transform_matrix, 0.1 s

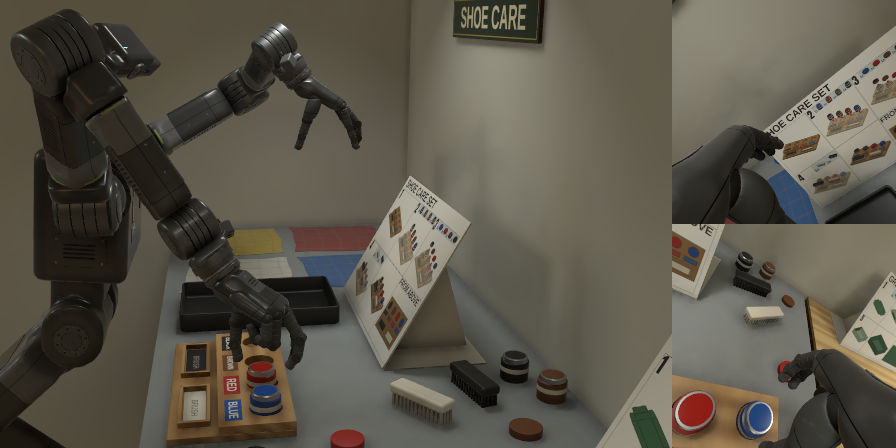R 322 -474 112, 0 0 -100, 94 -33 0, 68, tips 15 5 125, 24 88 125, 6 88 126, -10 40 66, -21 39 60. L 480 12 354, 0 0 -100, -100 0 0, 96, tips 15 12 123, 21 -106 124, 4 -106 125, -13 -107 122, -28 -104 102. Base. Camera 274 -1564 602, 14 96 -25, 99 -14 0
right matrix: 0.334 0.943 0.001 0.322 0.943 -0.334 -0.001 -0.474 0.000 0.002 -1.000 0.112; gripper: 0.068; thumb: 0.015 0.005 0.125; index: 0.024 0.088 0.125; middle: 0.006 0.088 0.126; ring: -0.010 0.040 0.066; little: -0.021 0.039 0.060
left matrix: 0.000 -1.000 -0.001 0.480 -1.000 0.000 0.002 0.012 -0.002 0.001 -1.000 0.354; gripper: 0.096; thumb: 0.015 0.012 0.123; index: 0.021 -0.106 0.124; middle: 0.004 -0.106 0.125; ring: -0.013 -0.107 0.122; little: -0.028 -0.104 0.102
base: 0.000 0.000 0.000

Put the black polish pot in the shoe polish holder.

right matrix: 0.334 0.942 0.034 0.331 0.943 -0.334 -0.013 -0.474 0.000 0.037 -0.999 0.115; index: 0.024 0.089 0.125; middle: 0.006 0.089 0.126
left matrix: 0.000 -1.000 -0.002 0.480 -1.000 -0.001 0.002 0.011 -0.002 0.002 -1.000 0.354
